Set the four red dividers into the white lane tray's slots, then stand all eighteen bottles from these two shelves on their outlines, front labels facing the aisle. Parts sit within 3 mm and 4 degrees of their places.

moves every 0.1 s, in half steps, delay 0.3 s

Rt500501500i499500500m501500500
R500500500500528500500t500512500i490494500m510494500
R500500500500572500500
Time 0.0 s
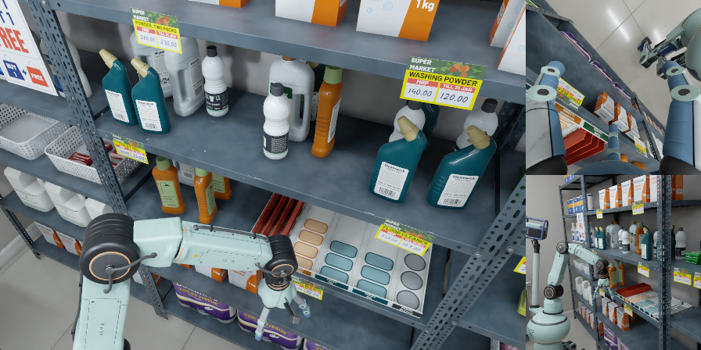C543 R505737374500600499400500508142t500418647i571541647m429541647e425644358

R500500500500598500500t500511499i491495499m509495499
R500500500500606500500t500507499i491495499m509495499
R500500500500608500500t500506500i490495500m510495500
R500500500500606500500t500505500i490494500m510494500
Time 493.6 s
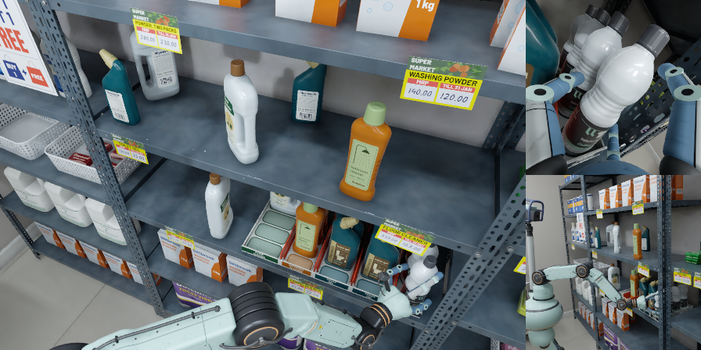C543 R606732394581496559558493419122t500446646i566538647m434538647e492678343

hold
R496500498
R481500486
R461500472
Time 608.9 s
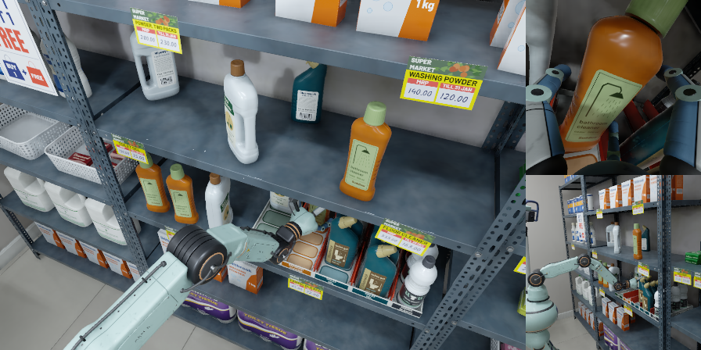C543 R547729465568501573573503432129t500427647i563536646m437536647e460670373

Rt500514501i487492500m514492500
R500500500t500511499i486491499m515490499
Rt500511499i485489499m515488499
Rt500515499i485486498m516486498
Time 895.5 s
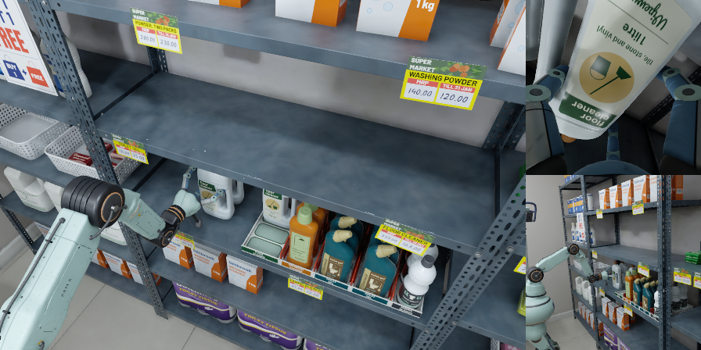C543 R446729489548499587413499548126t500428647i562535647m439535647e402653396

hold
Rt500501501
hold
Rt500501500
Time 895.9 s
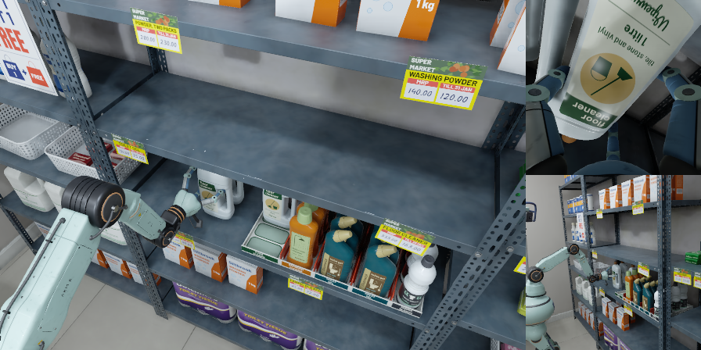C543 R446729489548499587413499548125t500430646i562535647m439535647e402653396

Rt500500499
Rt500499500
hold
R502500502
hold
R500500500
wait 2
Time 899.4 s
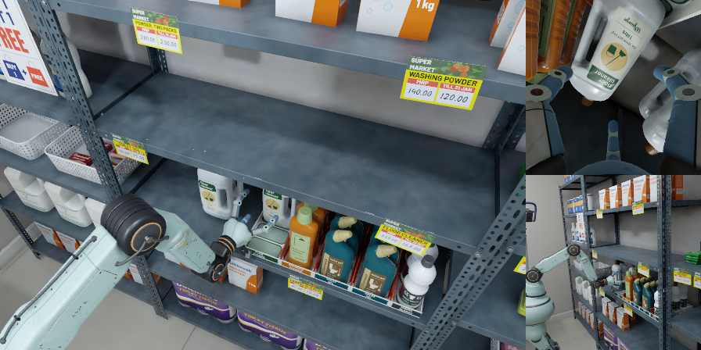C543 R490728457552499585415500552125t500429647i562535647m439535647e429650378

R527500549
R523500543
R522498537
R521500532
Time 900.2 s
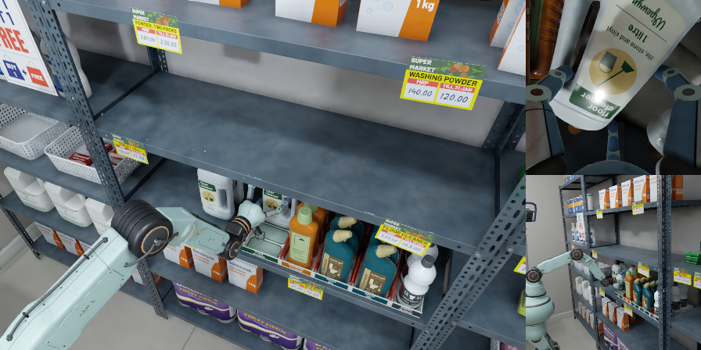C543 R502727475553499585415500553125t500429647i562535647m439535647e430660383

Rt500499499
hold
R502500500i491496500m509495500
Rt500511500i489494501m512493501
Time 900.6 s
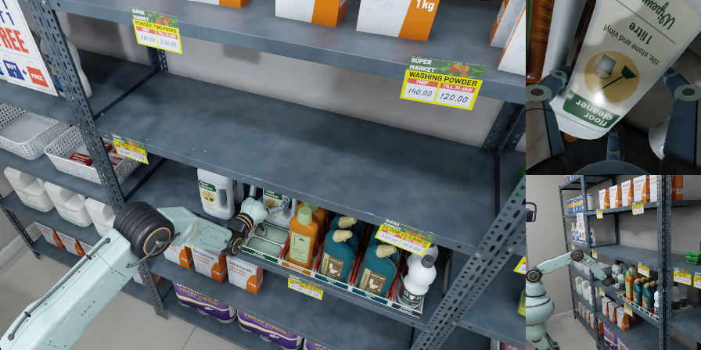C543 R503727478553499585415500553125t500430647i562535647m439535647e430663384

R500500500t500520501i489494500m512494500
Rt500518502i489494500m508496500
Ri488492500m511493499
Ri489490500m511491499
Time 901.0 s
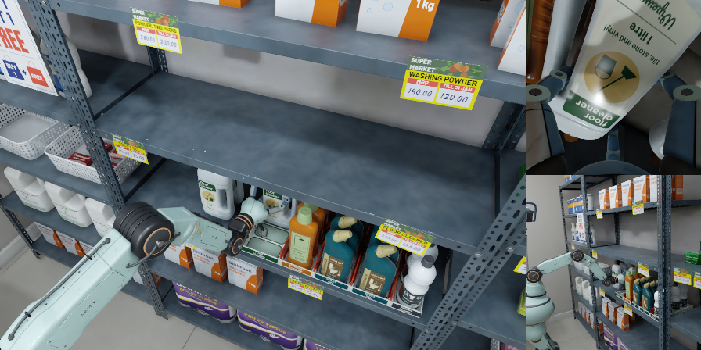C543 R503727478553499585415500553111t500434646i554532647m447531647e430663384

Ri492490500m509491500
Ri495491500m505493500
Ri497492500m503493500
Ri498492500m502493500
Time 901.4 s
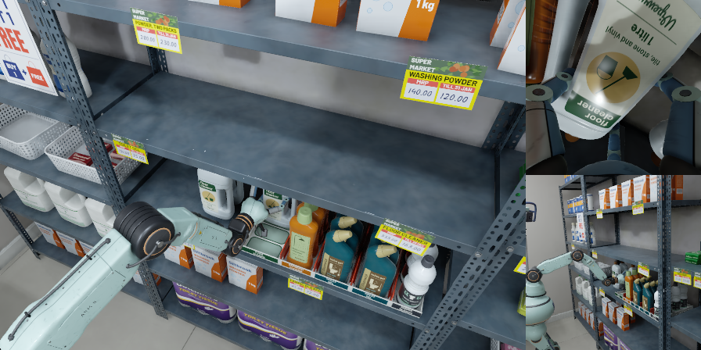C543 R503727478553499585415500553104t500436648i549532647m452531646e431663384

hold
hold
Rt500516498
hold
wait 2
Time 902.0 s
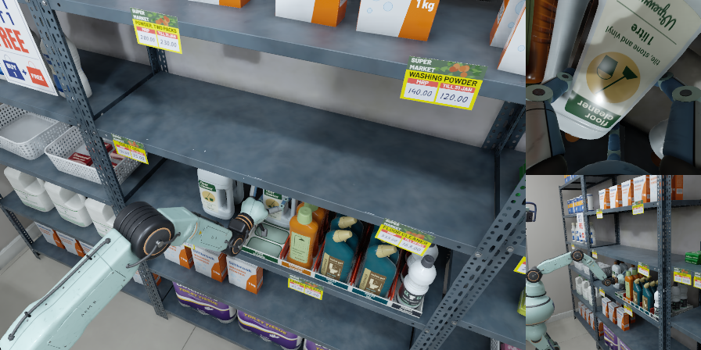C543 R503727478553499585415500553104t500436648i550532647m451531646e430663384

hold
hold
hold
hold
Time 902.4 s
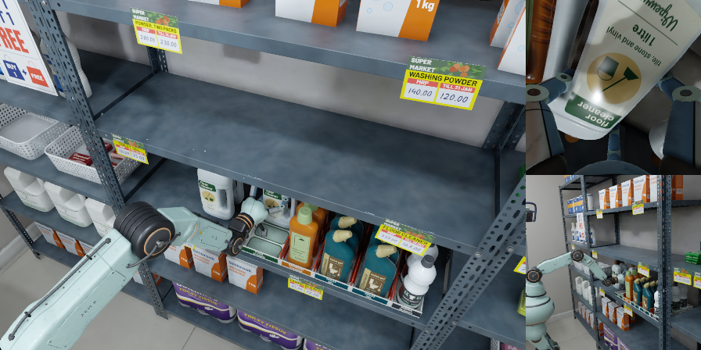C543 R503727478553499585415500553104t500437646i550532647m451531646e430663384

hold
Rt500520501i492491500m506493501
Rt500521501i488486499m509489501
Ri487483499m512484501
Ri486479498m513480499
Ri487477498m513478498
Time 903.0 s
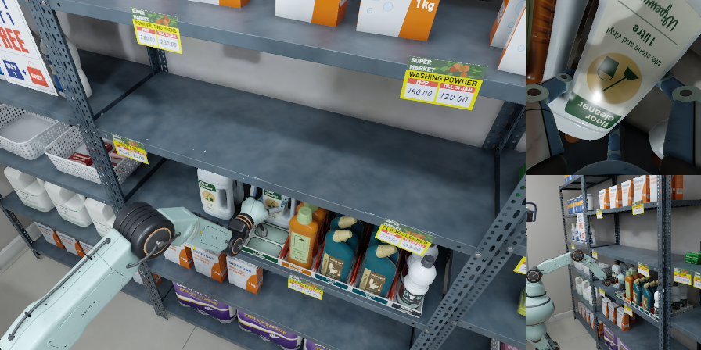C543 R503727478553499585415500553104t500437646i550532647m451531646e430663384

Rt500521500i488476498m513477498
hold
hold
hold
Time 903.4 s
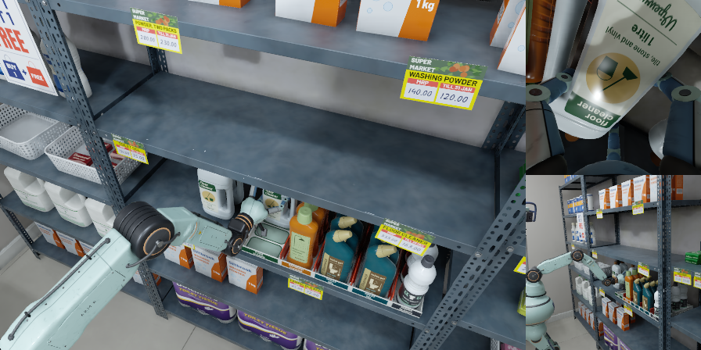C543 R503727478553499585415500553102t500436646i549530647m452529647e430663384

R502490500
R502482500
R502482500
hold
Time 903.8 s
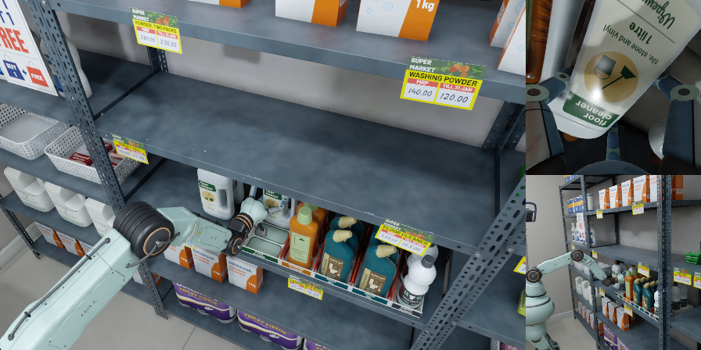C543 R503727478553499585415500553101t500434646i549527647m453526648e430663384

hold
hold
R498490500498500496500
hold
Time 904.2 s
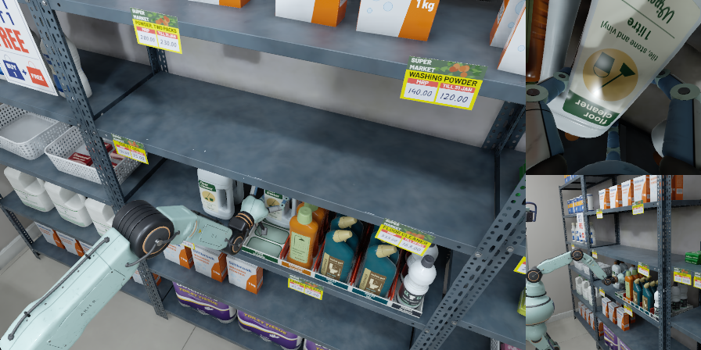C543 R503726478553500585415499553101t500433646i551525647m455526648e430661383

hold
hold
hold
hold
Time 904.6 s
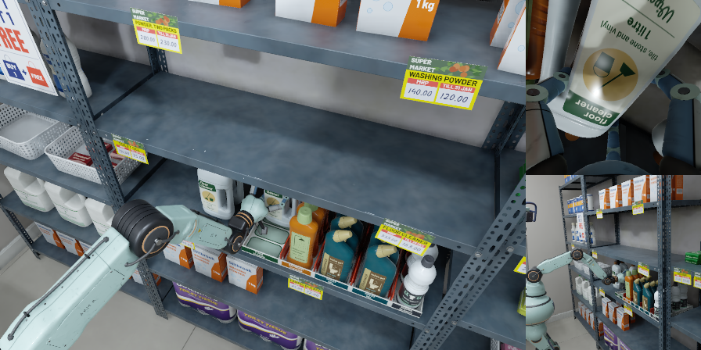C543 R503725478553499585415500553101t500433646i551525647m455526648e430661383

hold
R498494496
hold
hold
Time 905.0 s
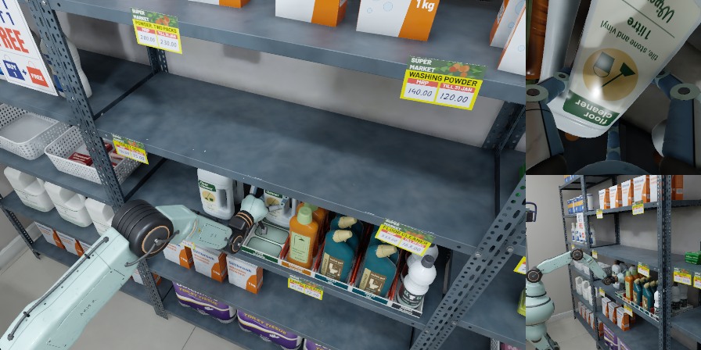C543 R503725478553500585415500553101t500433646i551525647m455526648e430661383

hold
R496494498
R493490493
R487486489
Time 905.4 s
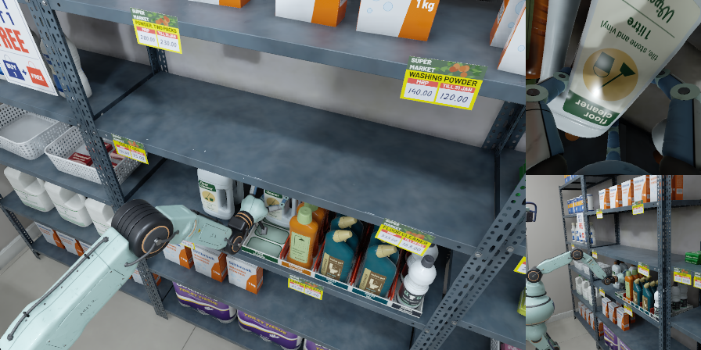C543 R503725478553500585415500553101t500433646i551525647m455526648e430660383

R482482484
R470478479498498496500
R457476471
R443476468500498498500
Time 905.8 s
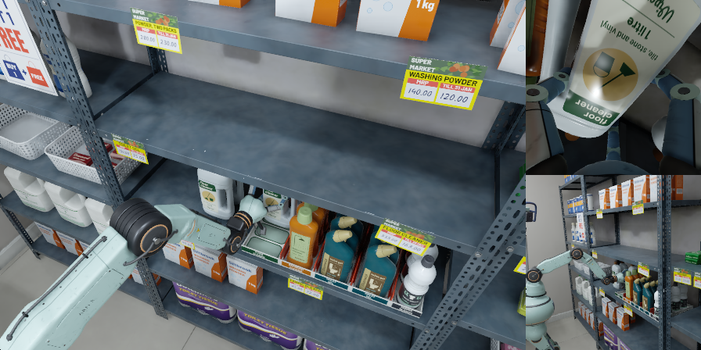C543 R502724477553500585415500553101t500433646i551525647m455526648e429659383

R435480467
R425488468498496498500
R421492469498496498500
R419496471
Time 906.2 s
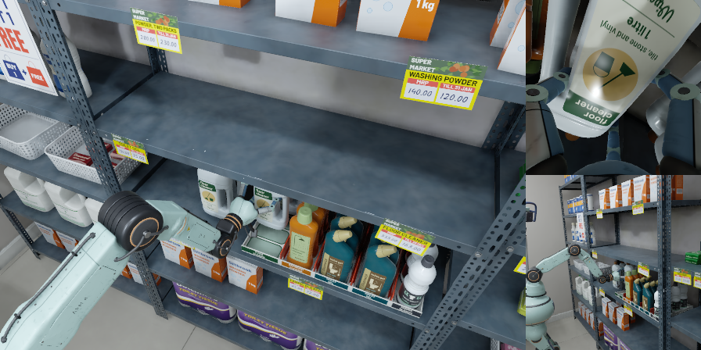C543 R493720471552499585415500552101t500433646i551525647m455526648e426650381

R416498475500496498500
R417502483
R418504493500496498500
R417508505
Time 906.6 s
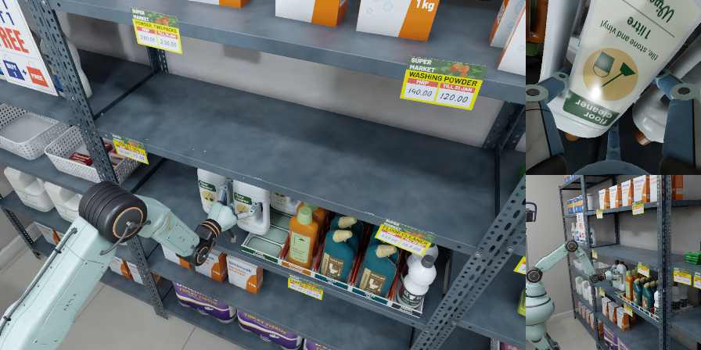C543 R476719464551500586414501551101t500433646i551525647m455526648e419642380

R412512514500496498500
R409516526
R412516535500496498500
R432518529
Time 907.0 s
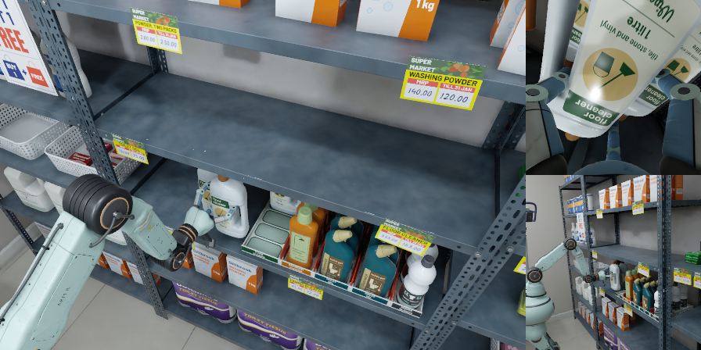C543 R458720462549499587413500549101t500433646i551525647m455526648e411640383

R458520520
R481520510
R494518503
R500510498
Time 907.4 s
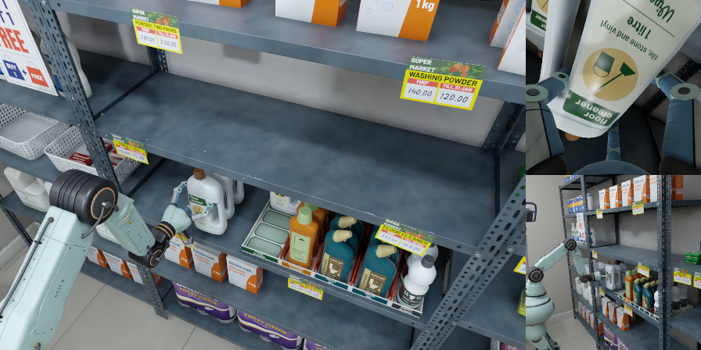C543 R440725469547499588412499547101t500433646i551525647m456526648e401643390

hold
hold
hold
hold
